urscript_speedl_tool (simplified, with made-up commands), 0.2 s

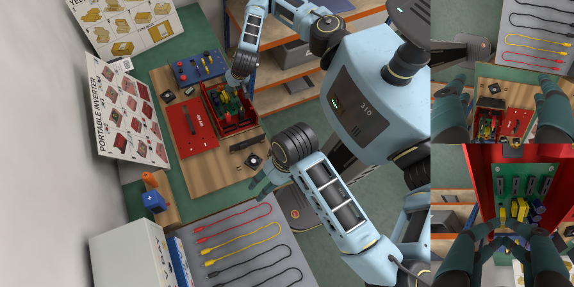R 21 794 638, -14 92 36, -93 0 -36, 3, tips 19 -9 130, 19 11 130, -19 6 130, -19 -5 130. L 122 664 208, 0 100 0, -87 0 -50, 112, tips 19 66 131, 19 -66 131, -19 -66 131, -19 66 131. Base. Camera 896, -6 90 43, 100 6 0

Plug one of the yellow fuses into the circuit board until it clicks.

right: speedl(in_tool([0.095, -0.011, -0.003, 0.00, 0.00, 0.00]), a=5)
right: rq_move(255)
right: set_thumb([0.000, 0.000, 0.000])
right: set_index([0.000, 0.000, 0.000])
right: set_middle([0.000, 0.000, 0.000])
right: set_ring([0.000, 0.000, 0.000])
left: speedl(in_tool([0.002, 0.001, 0.001, 0.00, 0.00, 0.00]), a=5)
left: rq_move(0)
left: set_thumb([0.000, 0.000, 0.000])
left: set_index([0.000, 0.000, 0.000])
left: set_middle([0.000, 0.000, 0.000])
left: set_ring([0.000, 0.000, 0.000])
set_base([0.000, 0.000, 0.00])
